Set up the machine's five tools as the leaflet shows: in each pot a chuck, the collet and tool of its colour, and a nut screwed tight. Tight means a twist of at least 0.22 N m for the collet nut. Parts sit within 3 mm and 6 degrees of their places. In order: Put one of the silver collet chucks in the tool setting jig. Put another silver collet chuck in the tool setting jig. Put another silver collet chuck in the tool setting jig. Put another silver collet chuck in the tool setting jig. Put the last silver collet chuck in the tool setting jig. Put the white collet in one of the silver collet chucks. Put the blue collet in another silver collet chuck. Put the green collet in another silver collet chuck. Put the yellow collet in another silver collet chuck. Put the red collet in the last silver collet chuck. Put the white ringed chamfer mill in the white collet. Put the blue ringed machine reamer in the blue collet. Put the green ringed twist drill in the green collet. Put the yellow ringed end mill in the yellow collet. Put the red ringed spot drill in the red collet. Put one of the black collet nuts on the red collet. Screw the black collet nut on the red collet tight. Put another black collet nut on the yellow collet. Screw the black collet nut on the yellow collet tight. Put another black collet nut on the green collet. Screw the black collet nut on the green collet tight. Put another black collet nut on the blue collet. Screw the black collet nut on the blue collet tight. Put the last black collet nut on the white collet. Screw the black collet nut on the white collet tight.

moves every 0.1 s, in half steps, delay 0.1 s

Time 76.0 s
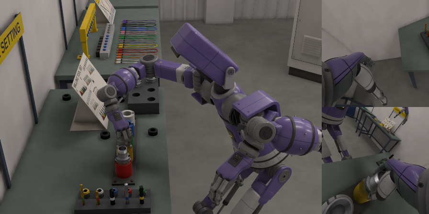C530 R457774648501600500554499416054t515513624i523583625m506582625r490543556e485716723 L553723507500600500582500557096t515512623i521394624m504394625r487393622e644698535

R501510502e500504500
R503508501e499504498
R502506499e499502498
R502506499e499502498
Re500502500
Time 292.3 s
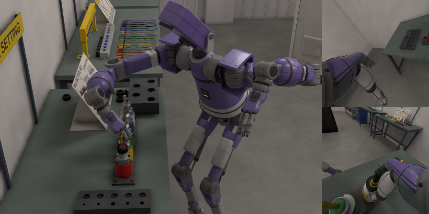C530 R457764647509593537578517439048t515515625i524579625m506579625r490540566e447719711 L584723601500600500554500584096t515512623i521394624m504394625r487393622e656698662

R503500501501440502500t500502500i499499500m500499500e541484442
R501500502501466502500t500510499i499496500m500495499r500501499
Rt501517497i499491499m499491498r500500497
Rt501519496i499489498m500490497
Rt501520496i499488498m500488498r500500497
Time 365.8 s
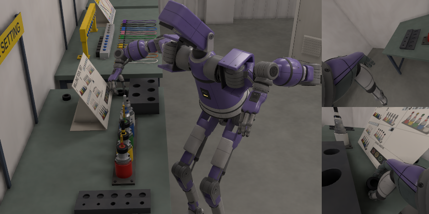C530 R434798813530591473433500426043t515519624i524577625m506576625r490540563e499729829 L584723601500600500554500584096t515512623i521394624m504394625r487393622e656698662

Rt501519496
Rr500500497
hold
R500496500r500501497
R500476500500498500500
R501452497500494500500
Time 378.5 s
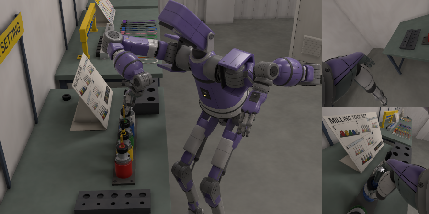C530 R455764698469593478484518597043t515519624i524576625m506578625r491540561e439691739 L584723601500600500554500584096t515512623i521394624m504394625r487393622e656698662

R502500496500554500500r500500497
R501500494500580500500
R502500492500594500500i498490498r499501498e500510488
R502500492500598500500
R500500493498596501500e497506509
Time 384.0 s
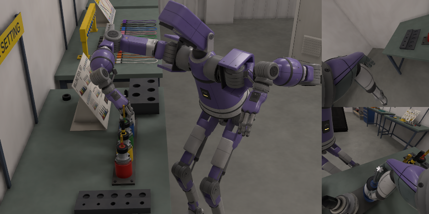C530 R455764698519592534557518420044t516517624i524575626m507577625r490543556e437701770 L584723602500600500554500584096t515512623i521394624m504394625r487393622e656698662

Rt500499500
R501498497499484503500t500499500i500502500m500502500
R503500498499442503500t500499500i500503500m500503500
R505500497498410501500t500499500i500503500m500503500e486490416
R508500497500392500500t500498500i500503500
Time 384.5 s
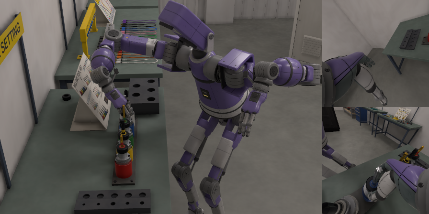C530 R454764697509593536574518436050t516514624i524579626m507581625r490543556e436700764 L584723601500600500554500584096t515512623i521394624m504394625r487393622e656698662

R509500499500388500500i500503500r500498504e497486402
R508502502500390500500r500499505e502490411
R508500505500388500500t499499500r500499505
R508500505501388502500i499500500r500499505e508492435
R505500504501390502500r500499505e510486446
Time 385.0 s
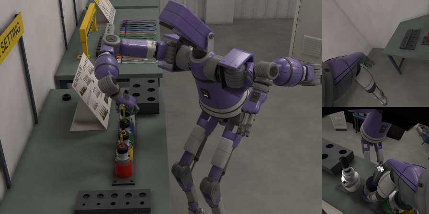C530 R455764697473593526593518532054t515512624i524582626m507581625r490541562e436698743 L584723601500600500554500584096t515512623i521394624m504394625r487393622e656698662

R504500507501390502500r500499504
R503498508500390500500e508486476
R501500509500388500500t500505500i500495500m500495500e507484486
R500500507500388500500e503488501
R499500506500402500500t500505500i500495500m500499500
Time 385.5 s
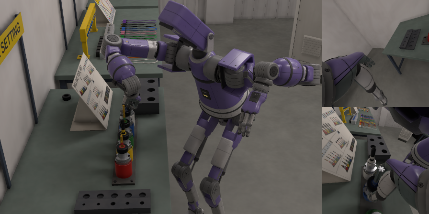C530 R455764698464593490520518596048t515515624i523578626m507579625r490540566e438694737 L584723601500600500554500584096t515512623i521394624m504394625r487393622e656698662

R498498504500422500500t499500500i500499500m500499500
R497500502501452502500t500505499i500497499m500496499r500500499e499494513
R500500500500480500500t501513498i500493499m499492498r500500497
Rt502520496i499490498m499489497
Rt501518497i499490499r500500497
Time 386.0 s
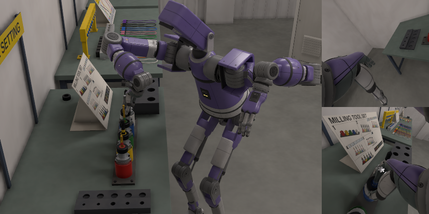C530 R455764698470593477480518596044t515518624i524577625m506578625r490540564e438693740 L584723601500600500554500584096t515512623i521394624m504394625r487393622e656698662

Rt501519496i499488498m500488497r500500497
R500500500500512500500m500489498
R501500497500530500500r500500497
R502502496500554500500r500501497
R503502493500580500500e503504482
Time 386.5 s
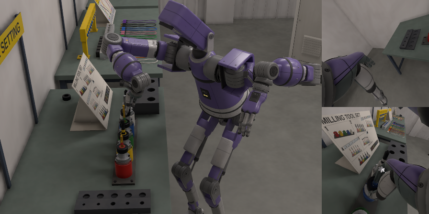C530 R455764698466593484502518598043t514518624i524576625m506578625r490541559e438695738 L584723601500600500554500584096t515512623i521394624m504394625r487393622e656698662

R502500492500594500500r500501497
R500500493500598500500
R500502493500596500500e497508509
R497500492498596501500r500501499
R497500492498596501500
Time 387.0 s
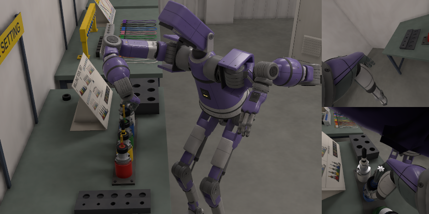C530 R455764698466592518578518560043t515518624i524576625m506578625r490542556e437697739 L584723601500600500554500584096t515512623i521394624m504394625r487393622e656699662

R496500493497596499500e491510541
R494500494497598499500e492506550
R494500494498596501500e494506556
R492500495500598500500e496508567
R493500497500598500500e499506577
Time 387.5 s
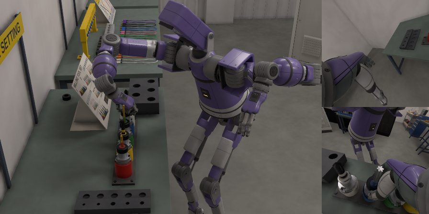C530 R455764697493592538595517475043t516518624i524576625m506577625r490543556e435699753 L584723602500600500554500584096t515512623i521394624m504394625r487393622e656698662

R492500498499596503500
R493500500499596503500
R493500500498586501500t500510498i499495499m500495499e514504584
R496500500498566501500t500501500i500501500m500500501
R497500499498530501500t500499500m500501500
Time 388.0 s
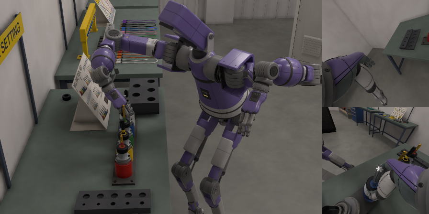C530 R454764697522593531548518414045t515516624i524576625m507577625r490543556e438701773 L584723602500600500554500584096t515512623i521394624m504394625r487393622e656699662

R501500497500484500500t500499500i500502500m500502500
R503500498501442502500t501499500i500502500m500502499
R506500498501408502500t500498500i500503500m500503500e486488416
R509500499500392500500i500503500
R509500499500388500500t500498500e495492401
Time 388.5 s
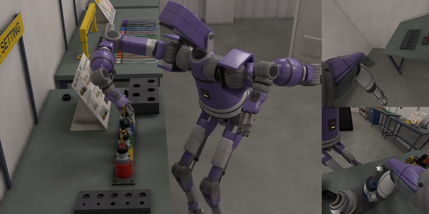C530 R455764697501593537586518453051t516514624i525580625m507581625r490543556e435700759 L584723601500600500554500584096t515512623i521394624m504394625r487393622e656698662

R507502500500390500500r500498505e502490411
R508500502500390500500t500499500i499501500r500497506
R508500505500388500500r500498508e508492435
R506500506501390502500t499500500e510488446
R504500507501390502500r500500504e510484460
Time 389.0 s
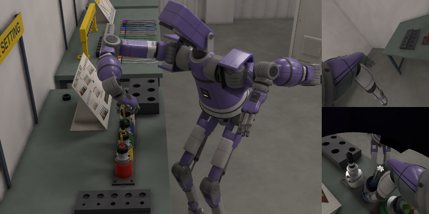C530 R455764697469593520585518550053t516512624i524581625m507581625r490540564e437697740 L584723601500600500554500584096t515512623i521394624m504394625r487393622e656698662

R503498508500388500500e509486473
R500498507500386500500t500505500i500495500m500495500e505486490
R500500507500390500500
R499500506501402502500t500505500i500495500m500499500
R498500504500424500500t500501500i500499500m500499500e500492514
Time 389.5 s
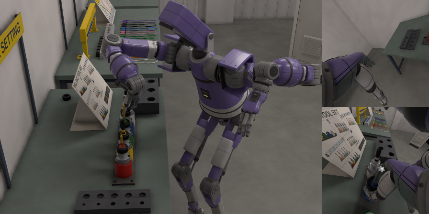C530 R455764698466593484502518598047t515516624i524578625m506579626r490540566e438695738 L584723601500600500554500584096t515512623i521394624m504394625r487393622e656698662

R497500502500452500500t500507499i500497500m500495499r500501499
R498500501500480500500t501515498i499493499m500491498r500500497
Rt501519496i499490498m500489497
Ri499491499r500500497
R500500500500500500500t501519496i499489499m500489498r500500497
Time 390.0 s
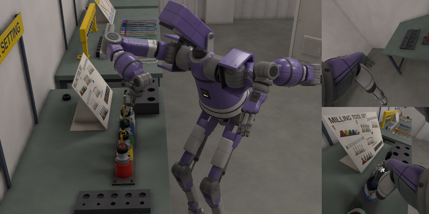C530 R455764698470593477481518597043t515519624i524577625m506578625r490540563e438694740 L584723601500600500554500584096t515512623i521394624m504394625r487393622e656698662

R502500499500510500500
R501500497500530500500r500501497
R501502494500556500500r500501497
R503502493500580500500e503504482
R502502492500592500500m499488497r500501498
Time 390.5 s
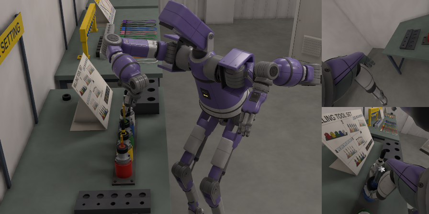C530 R455764698463593490518517597043t515519624i524576626m507578626r490541558e438695737 L584723601500600500554500584096t515512623i521394624m504394625r487393622e656698662

R500502493500598500500
R500502493497598499500e494514513
R497502492497598499500t502519496r500501499
R497502492498600501500e493506530
R496500493498598501500e493504538
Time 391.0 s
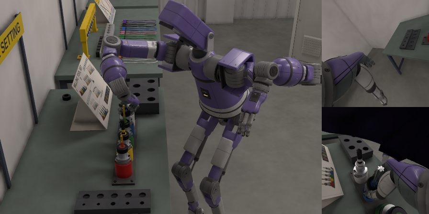C530 R455764698470592523588517545043t516519624i524576626m506578625r490543556e437698740 L584723602500600500554500584096t515512623i521394624m504394625r487393622e656698662

R496500493498596501500e492508550
R494500494498596501500e493508559
R492500495498600501500e495508570
R493500497498598501500t500519496m500490498e499508579
R492500498498598501500
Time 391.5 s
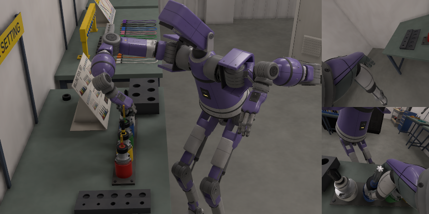C530 R455764697499592538589518459043t516518624i524576626m506577625r490543556e435700757 L584723601500600500554500584096t515512623i521394624m504394625r487393622e656698662

R493500500498598501500e510506589
R493500500498588501500t500510499i499496499m500496499
R496500500498568501500t500501500i500501500m499500500
R497500499t500499500m500501500
R501500497500484500500t501499500i500502500m500502500
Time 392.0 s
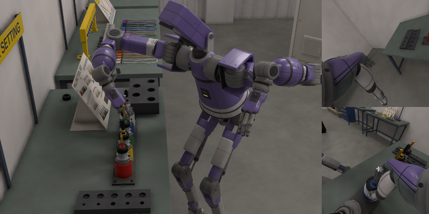C530 R454764697523593530545517412046t515516625i524577626m506578625r490543556e438702775 L584723602500600500554500584096t515512623i521394624m504394625r487393622e656698662

R503500498501440502500t501499500i500502500m500503500e488488441
R505502497501408502500t500498500i500503500m500503500
R508500497500392500500t500497500i500504500e490486399
R509500499502386499500r500499501e495492401
R508498502500388500500t499498500r500499505e501492413
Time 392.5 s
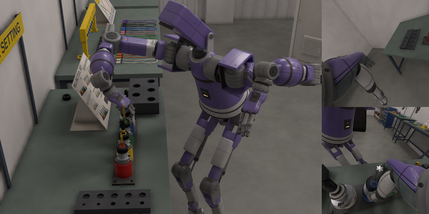C530 R455764697494593537594518471053t516512625i524581626m506581625r490543556e435699754 L584723601500600500554500584096t515512623i521394624m504394625r487393622e656698662

R508500502500388500500t499500500r500498506
R507500503500388500500r500498506e509490432
R506502506501390502500r500499505
R504500507501386502500i500499500e510484460
R503500508500388500500r500500502e509486473
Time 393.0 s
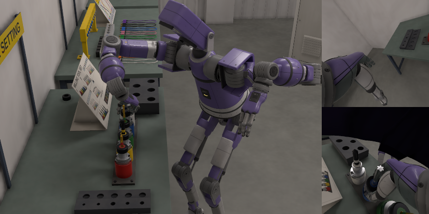C530 R455764697465593513572518568054t516512625i524582626m506581625r490540565e437697738 L584723601500600500554500584096t515512623i521394624m504394625r487393622e656698662

R501498509500390500500t499505500i500495500m500495500e505488490
R500498507500390500500i500495500e502484503
R499500506500402500500i500495500m500500499e508470505
R498500504500424500500t500501500i500499500m500499500
R498500501500452500500t501507499i499496499m500495499r500500499e504482509
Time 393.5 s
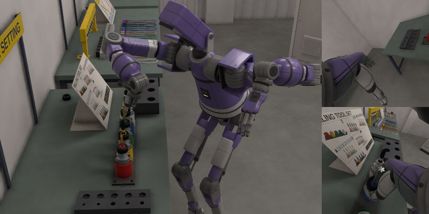C530 R455764698468593479489518598047t515516625i524578626m506580625r490540566e438691739 L584723601500600500554500584096t515512623i521394624m504394625r487393622e656698662

R498500501500480500500t501515497i499492498m500491498r500500497
Rt501520496i499490499m500490498
Rt501518496i499490499m500490498r500500497
Rt501519496i499489499m500488498r500500497
R502500499500512500500
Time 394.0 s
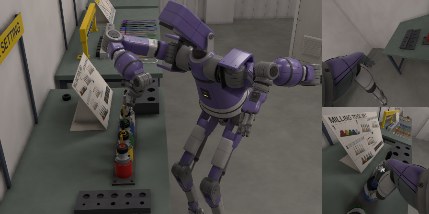C530 R455764698470593477481518596044t515519624i524577625m506578625r490540562e439690740 L584723601500600500554500584096t515512623i521394624m504394625r487393622e656698662

R501502497500530500500r500501497
R502502496500554500500r500501497
R503502493500580500500
R502502492500594500500r500501498e500510488
R500502493500598500500
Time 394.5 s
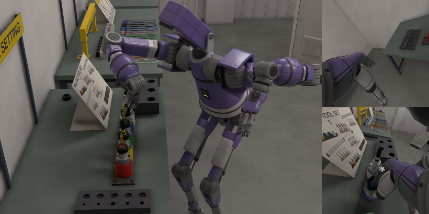C530 R455764698462593497535517592043t515519624i524576626m507578626r490541558e439693736 L584723601500600500554500584096t515512623i521394624m504394625r487393622e656698662

R499502491498598501500e495510510
R497500492498596501500r500501499e494506520
R497500492497596499500e492510531
R496500493497598499500e490514540
R494500494498596501500e492508546
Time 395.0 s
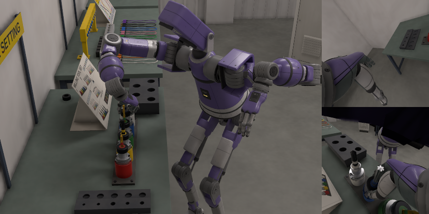C530 R455764698474593528594517529043t515518624i525576626m507578626r490543556e437695742 L584723602500600500554500584096t515512623i521394624m504394625r487393622e656699662

R494500494498598501500e492506562
R494500494498600501500e494508568
R493500497498598501500e498508578
R492500498498596501500
R493500500498600501500t501519496i498491498m499491497
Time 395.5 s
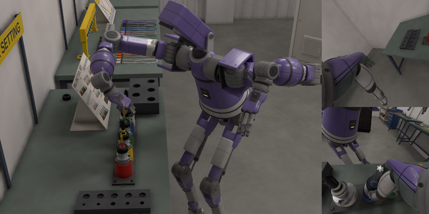C530 R455764698506592538580518443044t515518624i525576626m507577626r490543556e436698761 L584723601500600500554500584096t515512623i521394624m504394625r487393622e656698662

R493500500498588501500t500510499i499496500m500495499
R494500499500570500500t500501500i500501500m500500501
R496500498500530500500t500499500m500501500
R502500499500484500500t500499500i500502500m500502500
R503500498499442503500t501499500i500502500m500503500
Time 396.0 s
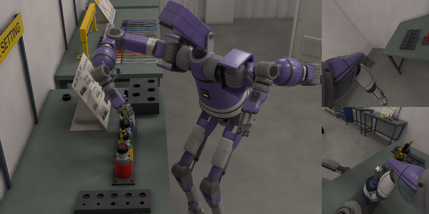C530 R454764697521592532551517416048t515515625i524577626m507578626r490543556e437700772 L584723601500600500554500584096t515512623i521394624m504394625r487393622e656698662

R506500498499410503500t500498500i500503500m500503500
R508500497500392500500t500497500i500504500m500503500e489492402
R509500499502390499500r500499502e497486402
R507500500500388500500t500499500r500499505e502490411
R508500502500388500500r500499505
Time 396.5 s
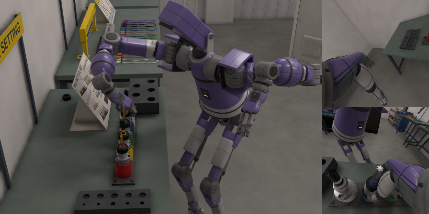C530 R455764697486593535598518492055t515512625i524582626m507582626r490542558e436698749 L584723601500600500554500584096t515512623i521394624m504394625r487393622e656698662

R508500505501390502500i499500500r500499506e508494435
R506500506501390502500m500499500r500499505e510488449
R504500507500388500500e509484463
R502500506500390500500e508484476
R500500507500388500500t500505500i500495500m500495500r500500501
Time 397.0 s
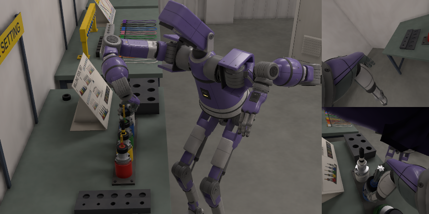C530 R455764697463593505557518580054t515512625i523582626m507581626r490541565e438695737 L584723601500600500554500584096t515512623i521394624m504394625r487393622e656698662

R500500507501390502500e501490502
R500500507501402502500t500501500i500500499m500499500
R498500504500426500500t500503500i500499500m500498499e499488517
R497500502500452500500t500510498i500496499m500494498r500500497
R498500501502480499500t501518496i499492499m499490497
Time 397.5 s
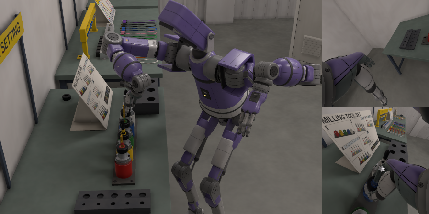C530 R455764698469592477483518597047t516517624i524578625m507579625r490541565e438693740 L584723601500600500554500584096t515512623i521394624m504394625r487393622e656699662

Rt501517497i499492499r500500497
R500498500500500500500t501519497i499490499m500488498r500500497
Rt500517497
Rt500516497i500491499m500489498r500500497
R502500499500512500500t500511498i500495499m500493498r500501497
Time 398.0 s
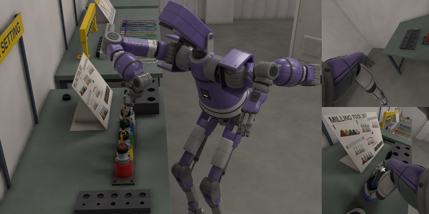C530 R455764698470593477480517596044t516518624i523577625m506578625r490541560e438693740 L584723601500600500554500584096t515512623i521394624m504394625r487393622e656699662

R501500497500534500500t499508499i500497500m500494499
R502500496500560500500t500505499i499498500m500495499r500501498
R503500493498584501500t501504500m500496500r500501499e503508482
R503502493500598500500t501503500i500499500r500501500
R502502492500604500500t501504500i500498500m500495499r500500502e497512502
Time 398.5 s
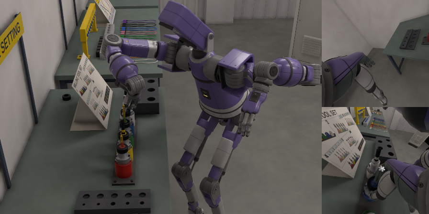C530 R455764698462593498539517591046t515517624i524578626m507579626r490542558e438695737 L584723601500600500554500584096t515512623i521394624m504394625r487393622e656698662

R499500491500606500500t501505500
R496500493498606501500e493510526
R494500494498604501500e492506539
R494500494498602501500t501503499m499496499e491508549
R492502495500604500500i499499499r500499501e492508558
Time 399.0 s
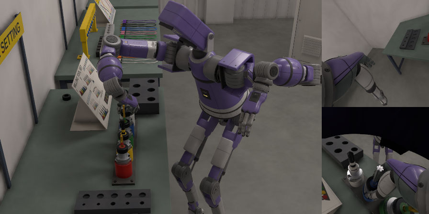C530 R455764697477592531597518518046t515517625i524578626m507578625r490542559e436698744 L584723601500600500554501584096t515512623i521394624m504394625r487393622e656698662

R492502498500604500500t501502500m500498500r500499502e494506573
R493500500498606501500t501504500i499498500m500498500
R492500503498604501500t502508499i500495500m500495499
R493500504500592500500t501505500i500498500m500498500r500500499e508504586
R495500503500572500500t501500500i500501500m500501500r500500499
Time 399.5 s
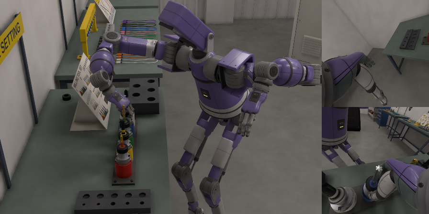C530 R454765697511592537571518432045t514517624i524577625m506577625r490541561e436700765 L584723601500600500554500584096t515512623i521394624m504394625r487393622e656698662

R498500501498538501500t501499500i500502500m500502500
R503500501498502501500t501498500i500502500m500503500
R504500500500470500500t501498500i500503500m500503500
R504500500500448500500t501498500
R503500498500440500500t501501500i500495500m500495500r500499506e494492447
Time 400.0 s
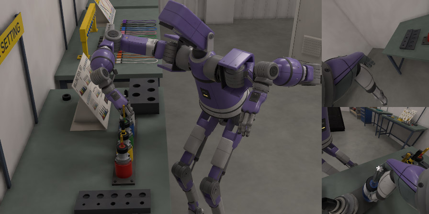C530 R454765697512593536570518431051t514514625i524580625m507580625r490541560e436700767 L584723601500600500554500584096t515512623i521394624m504394625r487393622e656698662

R504500500500438500500t500501500i500495500m500495500
R504500500500444500500i500495500m500495500
R503500501500456500500t500507499i500497499m500497499r500500501
R501500502500472500500t502525495i499488498m500489497r500501498
Rt504540488i498481496m499481494r500500497
